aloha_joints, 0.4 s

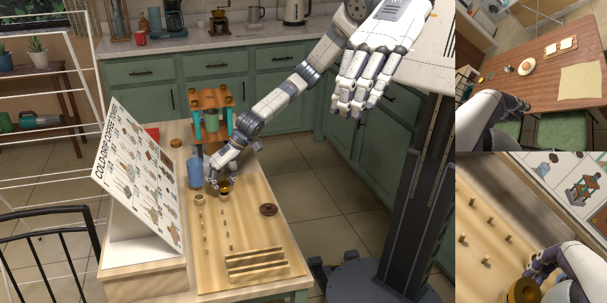R joints -15 39 -3 96 16 -47 37, 433 -438 74, 0 0 -100, 94 -35 0, 35, tips 15 21 124, 24 71 126, 6 71 125, -10 40 61, -21 39 55. L joints 99 29 -74 108 67 -98 74, 540 57 562, 0 0 -100, -100 0 0, 96, tips 15 12 123, 21 -106 124, 4 -106 125, -13 -107 122, -28 -104 102. Torso joints 870. Base. Camera 999 305 773, -53 -67 -52, -76 64 -5
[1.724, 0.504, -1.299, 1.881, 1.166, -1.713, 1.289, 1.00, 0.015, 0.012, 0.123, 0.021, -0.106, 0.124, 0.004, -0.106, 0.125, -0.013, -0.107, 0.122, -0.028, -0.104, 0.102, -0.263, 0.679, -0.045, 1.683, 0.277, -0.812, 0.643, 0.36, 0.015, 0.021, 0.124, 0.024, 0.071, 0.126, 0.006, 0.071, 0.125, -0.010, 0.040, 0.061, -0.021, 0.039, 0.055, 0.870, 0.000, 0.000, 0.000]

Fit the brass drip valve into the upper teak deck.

[1.723, 0.505, -1.299, 1.883, 1.166, -1.713, 1.290, 1.00, 0.015, 0.012, 0.123, 0.021, -0.106, 0.124, 0.004, -0.106, 0.125, -0.013, -0.107, 0.122, -0.028, -0.104, 0.102, -0.323, 0.770, 0.092, 1.931, 0.338, -1.067, 0.747, 0.20, 0.017, 0.039, 0.120, 0.022, 0.060, 0.124, 0.006, 0.064, 0.123, -0.010, 0.040, 0.059, -0.021, 0.041, 0.052, 0.871, 0.000, 0.000, 0.000]
